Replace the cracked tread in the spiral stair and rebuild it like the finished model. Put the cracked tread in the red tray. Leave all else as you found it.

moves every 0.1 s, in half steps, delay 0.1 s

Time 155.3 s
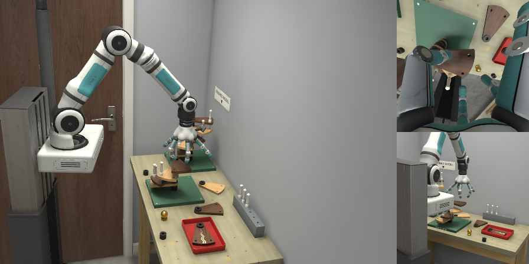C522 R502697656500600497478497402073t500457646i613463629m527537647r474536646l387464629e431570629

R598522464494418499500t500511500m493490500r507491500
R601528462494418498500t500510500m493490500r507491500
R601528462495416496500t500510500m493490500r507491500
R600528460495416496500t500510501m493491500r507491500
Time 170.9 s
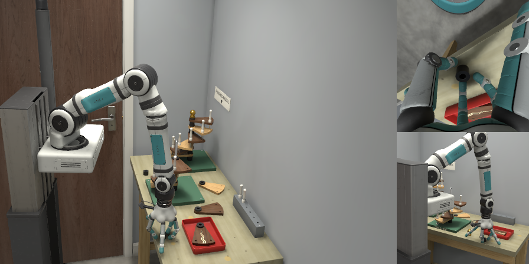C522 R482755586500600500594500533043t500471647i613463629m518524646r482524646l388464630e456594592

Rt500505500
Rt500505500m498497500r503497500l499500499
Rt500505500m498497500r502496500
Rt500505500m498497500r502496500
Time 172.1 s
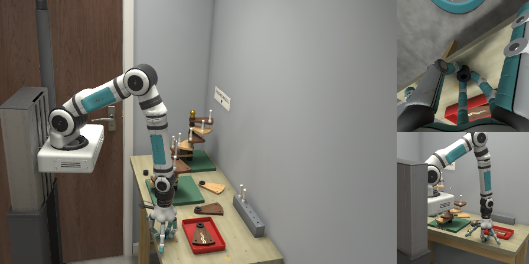C522 R482755586500600500594500533022t500484647i611463630m512517647r488516646l390464632e456594592

Ri493503506m492489493r509488493l507502505
Ri493502505l506502505
Ri495501504l506502504
Rl506502504
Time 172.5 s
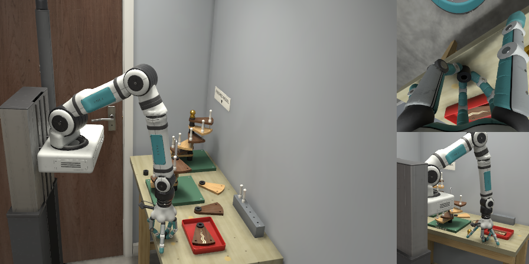C522 R482755586500600500594500533022t500485646i599467640m513517646r488516646l398466638e456594592

Rl502501502
R498496499
R498480499500498500500
R497460501500496500500
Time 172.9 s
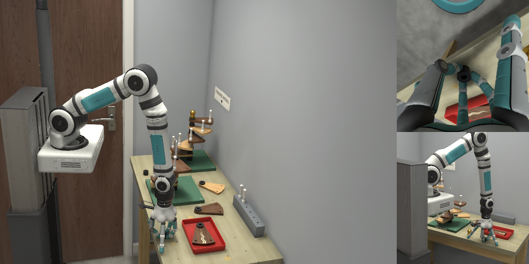C522 R482755586500600500594500534022t500485646i600467640m513517646r488516646l403468642e455593593

R496436505500490500500
R495418511500482500500
R492408523500478500500t500515492i499501500m490489493r509487492
R489406537500476500500t500517490m489487492r510485491
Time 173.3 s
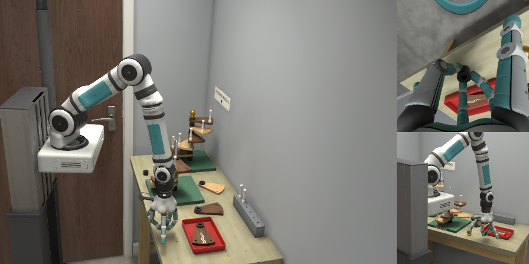C522 R481740588500600500590500543021t500485646i600467640m513517646r488516646l402468641e445580597

R485410550500474500500t500519488i498501501m488486490r511484489
R480416561500474500500t500520488i495502503m488485490r512483489
R478422573502476501500i494502504
R477424579502476501500
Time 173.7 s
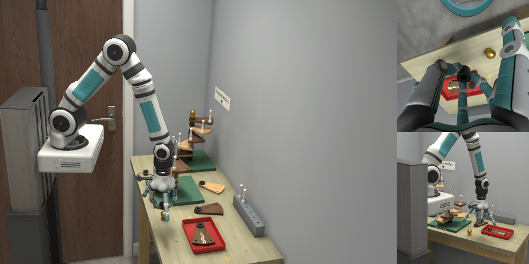C522 R478721599500600500581500559021t500485646i596469642m512517646r488516646l402468641e429567606

R480428583502474501500
R483430582502474501500
R488432584502476501500i500500499
R494436585502476501500
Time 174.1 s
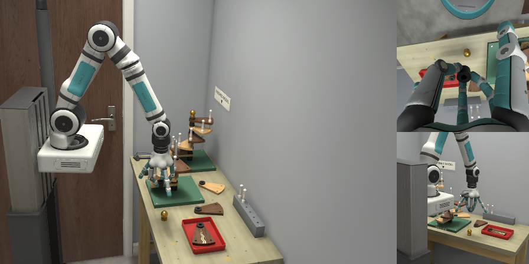C522 R474706617500600500569500573021t500485646i593470644m512517646r488515646l402468641e414559614

R502438588502474501500i499500500r513484488
R509442591502474501500i497501501
R515446591502476501500
R522448592502476501500
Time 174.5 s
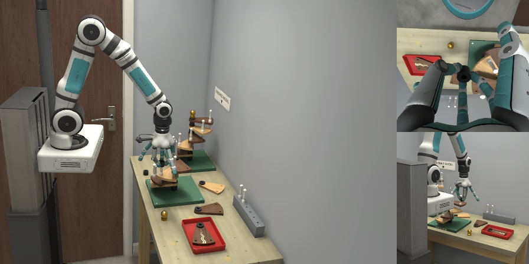C522 R475693637500600500554500584021t500485646i591471644m512517646r488516646l402468641e406557618

R527450594502476501500
R529454595500474500500
R532456594500474500500
R534458595502476501500
